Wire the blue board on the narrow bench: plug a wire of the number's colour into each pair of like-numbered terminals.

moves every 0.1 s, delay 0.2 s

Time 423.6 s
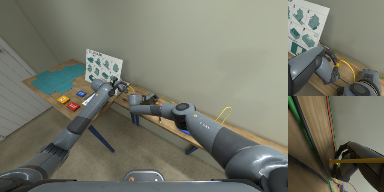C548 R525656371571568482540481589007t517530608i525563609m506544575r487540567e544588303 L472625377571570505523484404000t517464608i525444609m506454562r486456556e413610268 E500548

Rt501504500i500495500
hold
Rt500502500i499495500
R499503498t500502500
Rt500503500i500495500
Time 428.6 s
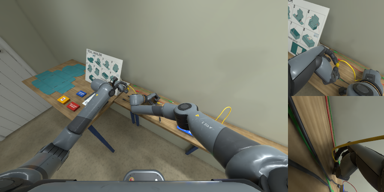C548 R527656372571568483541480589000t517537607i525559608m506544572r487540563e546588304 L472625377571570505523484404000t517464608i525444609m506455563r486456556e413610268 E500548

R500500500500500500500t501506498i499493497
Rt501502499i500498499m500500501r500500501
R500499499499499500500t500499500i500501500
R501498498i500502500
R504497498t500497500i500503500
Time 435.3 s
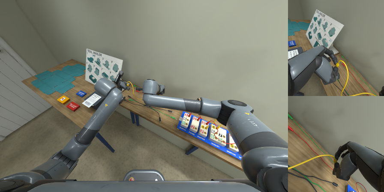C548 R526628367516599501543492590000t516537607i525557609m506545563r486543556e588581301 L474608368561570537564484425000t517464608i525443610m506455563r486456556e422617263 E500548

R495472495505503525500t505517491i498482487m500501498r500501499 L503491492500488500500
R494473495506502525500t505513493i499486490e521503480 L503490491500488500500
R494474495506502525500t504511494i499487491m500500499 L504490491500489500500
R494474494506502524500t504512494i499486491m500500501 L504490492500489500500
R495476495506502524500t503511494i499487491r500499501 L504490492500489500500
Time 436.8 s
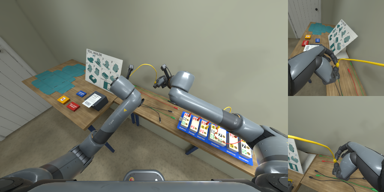C548 R516598362432569522547518586000t517536608i525557609m506545563r486543556e608589279 L477597360540569560590484459000t517464608i525443610m506455564r486456556e435618269 E500548

B500500488
B500500477
L502500500 B500500467
R502500499 B500500458
R502500499 B500500450
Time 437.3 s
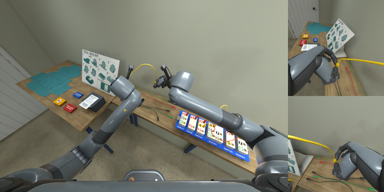C548 R517598362432570522547518586000t517536608i525557609m506545563r486543556e608589281 L477597360540569560590484459000t517464608i525443610m506455564r486456556e435618268 E500548

B500500443
B500500437
R501499500 L501499500 B500500431
B500500425
B500500421
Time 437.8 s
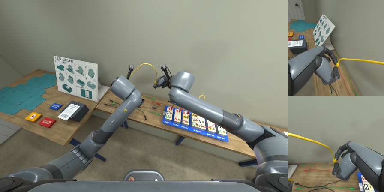C548 R517598362432570522547518586000t517536608i525557609m506545563r486543556e607589282 L477597360540570560590484459000t517464608i525443610m506455564r486456556e434618267 E500548

R501500499 B500500418
B500500417
B500500416
B500500417
B500500419
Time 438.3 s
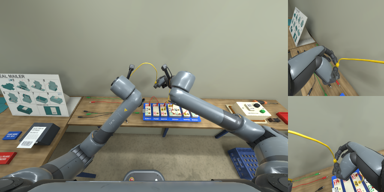C548 R517598362432570522547518586000t517536608i525557609m506545563r486543556e607588282 L478597360540570560590484459000t517464608i525443610m506455564r486456556e434618267 E500548

B500500422
B500500426
B500500431
B500500437
R499500500 B500500444
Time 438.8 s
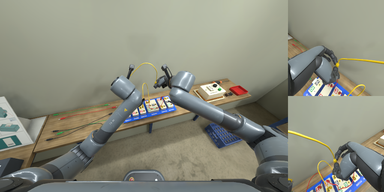C548 R517598362432569522547518586000t517536608i525557609m506545563r486543556e607588282 L478597360540570560590484459000t517464608i525443610m506455564r486456556e434618267 E500548

L499500500 B500500452
B500500461
B500500470
R498500500 L498500499 B500500479
B500500489
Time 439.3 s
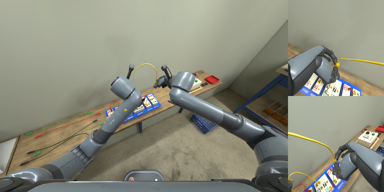C548 R517598362432569522547518586000t517536608i525557609m506545563r486543556e608589280 L478597360540570560590484459000t517464608i525443610m506455564r486456556e434618268 E500548

R498500500 L498500500
hold
hold
hold
hold
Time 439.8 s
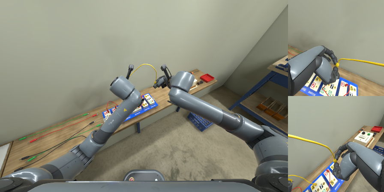C548 R516598362432570522547518586000t517536608i525557609m506545563r486543556e608589279 L477597360540570560590484459000t517464608i525443610m506455564r486456556e435618269 E500548

R501499506 L500501504
R502500515 L500502509
R503503525501501500500 L499502515
R504508532 L499503518500501500500
R502519533 L499504518t505487492
R498531529t504512494i499486489 L500503516
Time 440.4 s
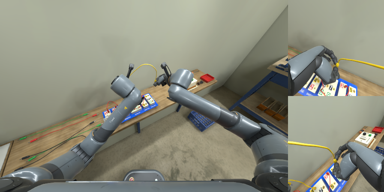C548 R517598368432569523547518586000t517536608i525557609m506545563r486543556e606589282 L477598364540570560590484459000t517464608i525443610m506455564r486456556e436617271 E500548

R494540520t505515492i499483487e486512504 L500501510
R491545511501501499500t505518491i499481486e487514500 L500500504
R490547505t505520489i499480484
R490546503t505523486i499478482
R492543502
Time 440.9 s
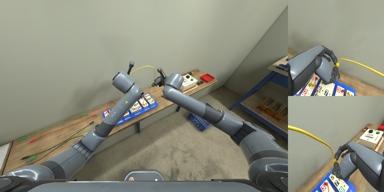C548 R515615381432570524548517586000t518536608i525557609m506545563r486543556e599593285 L477599370540570559589484458000t518464608i525444610m506455564r486456556e436616273 E500548

R494538501
R496528501
R498520500t504518490i498481486m500500499r500501499e496504499
R499509500t504514493i499485489e499501500
Rt503511495i499487491
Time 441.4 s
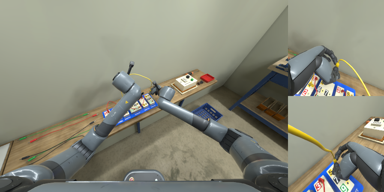C548 R511636382432570524548517586000t517536608i525557609m506545563r486543556e592602282 L477599370540570559589484458000t518464608i525444610m506455564r486456556e436616273 E500548

R500500500
Rm500500501
hold
R500498500
R500492500
R501484502
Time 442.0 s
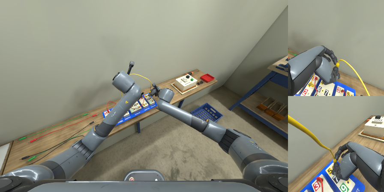C548 R511639383432570524548517586000t518536608i525557609m506545563r486544555e592602282 L477599370540570559589484458000t518464608i525444610m506455564r486456556e436616273 E500548

R503477507
R505474513r500499501
R505481516
R506490515
R504496509
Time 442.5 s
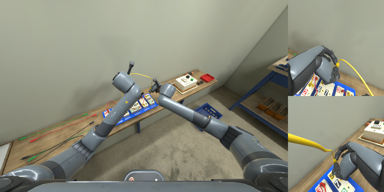C548 R512630386432570524548517586000t518536608i525557609m506545563r486543556e593599285 L477599370540570559589484458000t518464608i525444610m506455564r486456556e436616273 E500548

hold
hold
hold
hold
hold
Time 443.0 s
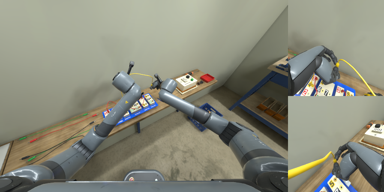C548 R514627390432570524548517586000t518536608i525557609m506545563r486543556e593597287 L477599370540570559589484458000t518464608i525444610m506455564r486456556e436616273 E500548

R496502493e503500498
R493506486
R492515483
R490523483500499501500
R492524489
R496520497
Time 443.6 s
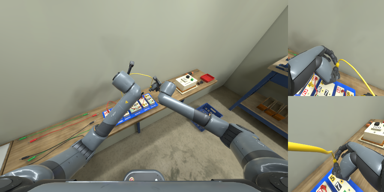C548 R512630385433570524549517586000t518536608i525557609m506545563r486543556e593599285 L477599370540570559589484458000t518464608i525444610m506455564r486456556e436616273 E500548

R499512500
hold
hold
hold
hold
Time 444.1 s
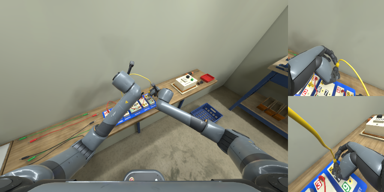C548 R509639382432569524548517586000t518536608i525557609m506545563r486543556e591603282 L477599370540570559589484458000t518464608i525444610m506455564r486456556e436616273 E500548

hold
R500502501
R500504501
R500504500
R501503499
R501502500
R500502500
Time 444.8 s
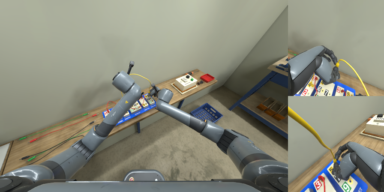C548 R509640383432569524548517586000t518536608i525557609m506545563r486543556e591603282 L477599370540570559589484458000t518464608i525444610m506455564r486456556e436616273 E500548

hold
R500502499
R500503500
R500500500t502514493i499486490
Rt503516492i499484489
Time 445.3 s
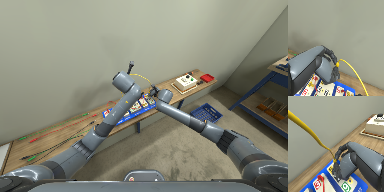C548 R509641383432569524548517586000t518536608i525557609m506545563r486543556e590603282 L477599370540570559589484458000t518464608i525444610m506455564r486456556e436616273 E500548

hold
hold
hold
hold
R500499500t503514493i499485490
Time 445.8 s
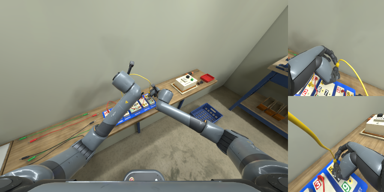C548 R509641383432569524548517586000t517536608i525557609m506545563r486543556e590603282 L477599370540570559589484458000t518464608i525444610m506455564r486456556e436616273 E500548

R500497500t502511494i499487491
R498497501
R496499502
hold
R499501500
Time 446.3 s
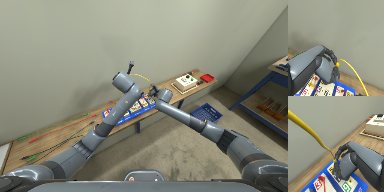C548 R509640383432569524548517586000t517536608i525557609m506545563r486543556e590603282 L477599370540570559589484458000t518464608i525444610m506455564r486456556e436616273 E500548

R500502500
hold
R499501499
R499502499
hold
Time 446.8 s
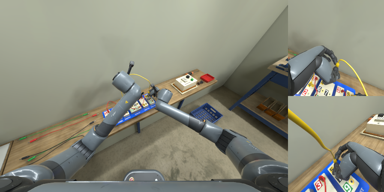C548 R509641383432569524548517586000t517536608i525557609m506545563r486543556e589604282 L477599370540570559589484458000t518464608i525444610m506455564r486456556e436616273 E500548

hold
hold
hold
hold
R501501500
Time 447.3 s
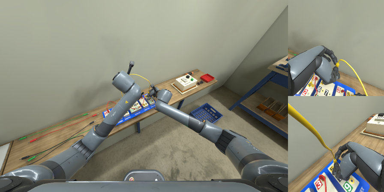C548 R508641383432569524548517586000t517536608i525557609m506545563r486543556e589604282 L477599370540570559589484458000t518464608i525444610m506455564r486456556e436616273 E500548

hold
hold
hold
R500501501
R500502501
R500502500
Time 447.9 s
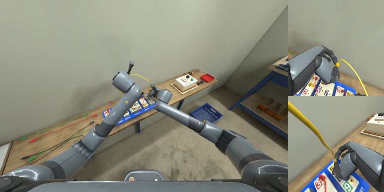C548 R508641383432569524548517586000t517536608i525557609m506545563r486543556e589604282 L477599370540570559589484458000t518464608i525444610m506455564r486456556e436616273 E500548

R500502500
R500503500t504515492i499486490
R500504500t504518491i499484489
R500505500t504520489i498482487
R500506500t505523487i499480485
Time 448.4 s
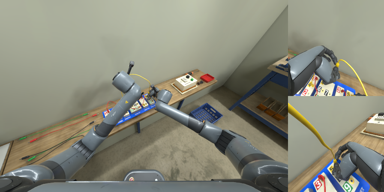C548 R508642383432569524548517586000t517535608i525556608m506545563r486543556e589604282 L477599370540570559589484458000t518464608i525444610m506455564r486456556e436616274 E500548

R500506500t505525484i498478482
R500506500t505526483i498477481
Rt506526483
R501505500
Lt503487492
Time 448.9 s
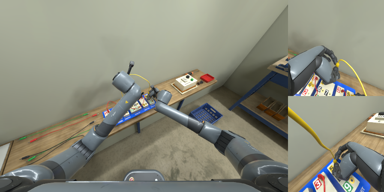C548 R508643383432569524548517586000t517535608i525556608m506545563r486543556e589605282 L477599370540570559589484458000t518464608i525444610m506455564r486456556e436616274 E500548

hold
Rt505521488i499482487
R501503500t501507497i499493496
R501502500t500499500i500501500
R501500500t500498500
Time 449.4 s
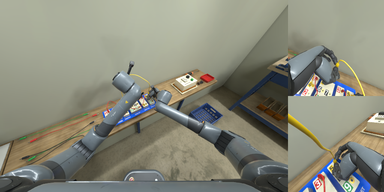C548 R508643383431569524547517586000t517535608i525556608m506545563r486543556e589605282 L477599370540570559589484458000t517464608i525444610m506455564r486456556e436616274 E500548

R500498500t500498500i500502500
R499490501t500497500i500503500
R499484500t500497500i500504500
R498488500
R497494501m500499503r500499502
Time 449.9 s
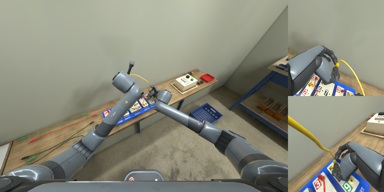C548 R508641383432569524548517586003t517533608i525558608m506545563r486543556e589604282 L477599370540570559589484458000t517464608i525444610m506455564r486456556e436616273 E500548

Rm500498507r500498506
R499500501m500498507r500498508
Rt501505499i500498500m500500509r500499508
Rt501506499i500496500
Ri500496501
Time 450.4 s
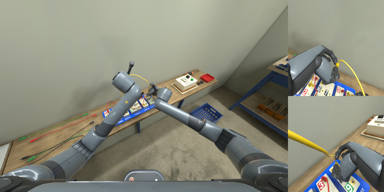C548 R508638383432569524548517586005t517530608i525561608m506543569r487541562e589604283 L477599370540570559589484458000t517464608i525444610m506455564r486456556e436616273 E500548

Rt500503500i500496500m500500501
Rt500497500i500495500
Rt500497500i500495500
Ri500495500
Ri500495499
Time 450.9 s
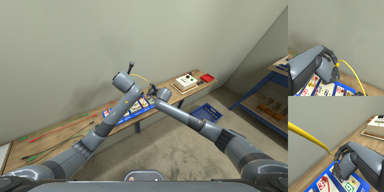C548 R507638383432569524548517586000t517535608i525555609m506544575r487540567e589604283 L477599370540570559589484458000t517464608i525444610m506455564r486456556e436616273 E500548

Ri500495499
Rt500503499i500498499
R500501499t501507498i500496497m500500498r500500498
R500502499t501509497i500495496m500500497r500500497
R500503500t501507498i500495497m500500497
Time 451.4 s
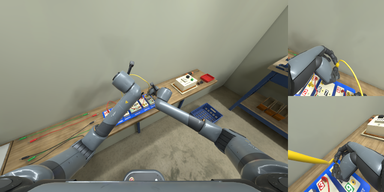C548 R507638383432569524548517586000t517532608i524550609m506544575r487540567e589604283 L477599370540570559589484458000t517464608i525444610m506455564r486456556e436616273 E500548

R501505500t501507498m500500497r500500497
R501507500t501508497i499494496m500500497r500500497
R501509500t501510496i499493496m500500497r500500497
R501510500t502511495i500492495m500500497r500500497e500500501
R502510500t502512495i499491495m500500497
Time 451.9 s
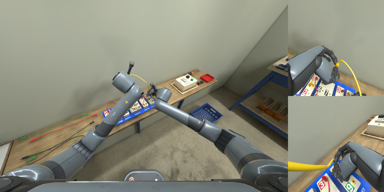C548 R507639383431569524547517586000t517534608i524550608m506544570r487540562e589604283 L477599370541570559589484458000t517464608i525444610m506455564r486456556e436616274 E500548

Rm500500497r500501497
Rm500500497
Rm500500497r500501498
R502510500
R501512500
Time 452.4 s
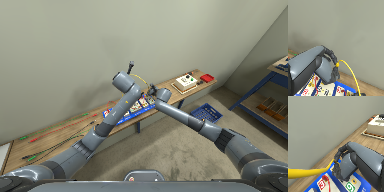C548 R507639384431569524547517586000t517534607i524549608m506544565r487541558e589603284 L477599370541569559589484458000t517464608i525444610m506455564r486456556e436616274 E500548

R500514500t502513495m500501499r500501499
R500516500
R500518500
hold
hold
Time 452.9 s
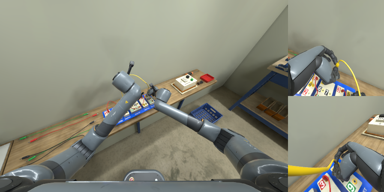C548 R506639384431568524547517587000t517534607i524548607m506545563r486543556e588604284 L477599371540569560589484458000t517464608i525444610m506455564r486456556e436616274 E500548

R501517499
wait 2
R501518500
R501520500
R501520499
R501519498
hold
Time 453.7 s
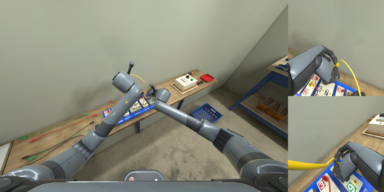C548 R506640385431568524547517587000t517534607i524549607m506545563r486543556e587604284 L477599370540569559589484458000t517464608i525444610m506455564r486456556e436616274 E500548

hold
hold
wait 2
R501510498
R501503498t501512495
R500503499t501508496i500497498m500499503r500499502
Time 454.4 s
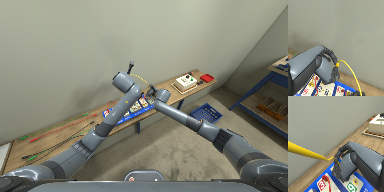C548 R506641385431568525547516587000t517534607i524549606m506545563r486543556e587604284 L477599371540569560589484458000t517464608i525444610m506455564r486456556e436616274 E500548

Rt501500499i501507501m500498507r500499505
Rt501495500i501513502m500501508r500498509
R500503499t500494501i501513502m500501507r500499508
Rt500494501i501510501m500500506
R500500500500500500500t500498500i500503500r500500502
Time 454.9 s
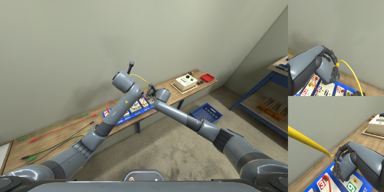C548 R506640384432569524548517586000t518534607i525555608m506544569r487541561e588604283 L477599370540570559589484458000t517464608i525444610m506455564r486456556e436616274 E500548

hold
hold
hold
R501500500
R506498498
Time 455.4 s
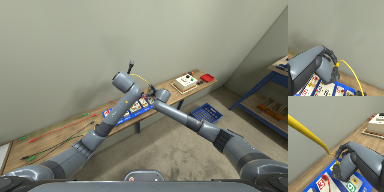C548 R506641383432569524548517586007t517530607i525563609m506544575r487540566e588604283 L477599370540570559589484458000t517464608i525444610m506455564r486456556e436616274 E500548

R512493495
R518483493e519491495
R519473493e523486496 L501500499
R517462494e521484499 L507499495500498500500
R513454495e519482502 L514499489500497500500
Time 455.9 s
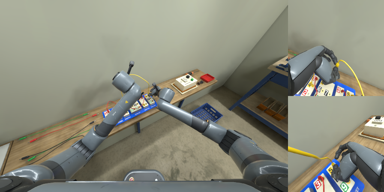C548 R512636381432569524548517586007t517530607i525563609m506544575r487540566e592603281 L477599370541570559589484458000t517464608i525444610m506455564r486456556e436616273 E500548

R514450495500501500500e518481503 L525498482500495500500e506497507
R517452492500504500500e517482500 L533500476500493500500e511496509
R525459486499508500500 L540506473500491500500t504486492i499513491e522499504
R532467481499512500500 L543514474499491499500t505483490i499515489e530502498
R538477476500516499500 L536529483499493500500i499515490e522505493
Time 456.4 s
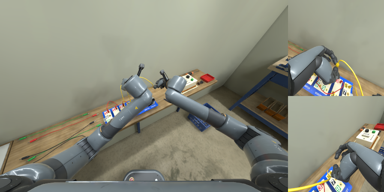C548 R521612378433569527551517584007t517530607i525563609m506544575r487540566e603594281 L488599362535569563593484466000t517464608i525444610m506455564r486456556e440615275 E500548

R541485473500518499500 L526543494499496500500t504487493i499512493m500500499e511507489
R541490472500519499500 L514551504500498500500e502507487
R540492472500520499500 L507552509t504486492i499513492e497505489
R537493474500519499500 L503550509t505483490i499515490e495504491
R533494478499517499500 L502544507t505481488i499517487m500500501e496504493
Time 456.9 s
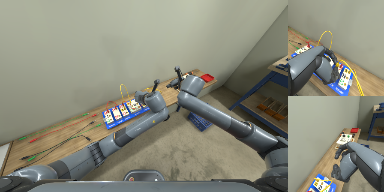C548 R542601365445570546575517564007t517530607i525563609m506544575r487540566e613590270 L503619358529570566596483476000t517464608i525444610m506455563r486456556e449617272 E500548

R526496483499513500500 L501534505t505478486i498520485e497503495
R518498489500509500500 L501523503t506476484i499522483e498502497
R509499495 L500512501
R503500498 Lt504480488i499519486m500499499r500500499
Lt503484491i499515490m500499498
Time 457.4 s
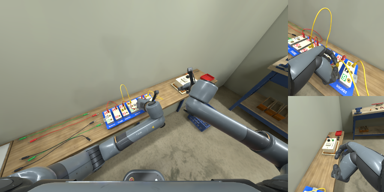C548 R557599357458570557588516545007t517530607i525563609m506544575r487540566e619588260 L504637361529570566595483475000t517464608i525444610m506455564r486456556e447619269 E500548

Lt503487493i499513492
Lm500501500
Lr500500501
hold
hold
L500502498
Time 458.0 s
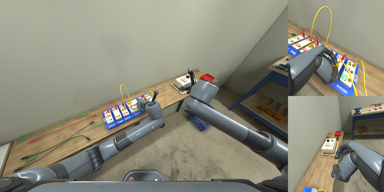C548 R557599356458571557588516544007t517530607i525563609m506544575r487540566e619588260 L504637361529570566595483475000t516464608i525444610m506455562r486456556e447619268 E500548

L500504497
L500504498
L499503500
L499502500
L500502500
hold
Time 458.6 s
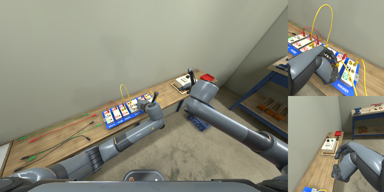C548 R557599356458571557588516544007t517530607i525563609m506544575r487540566e619588260 L504639360529570566595483475000t516464608i525444610m506455562r486456556e447619268 E500548

L500501500
L500501500
L500502500
L500502500
Lt503486493m500500501
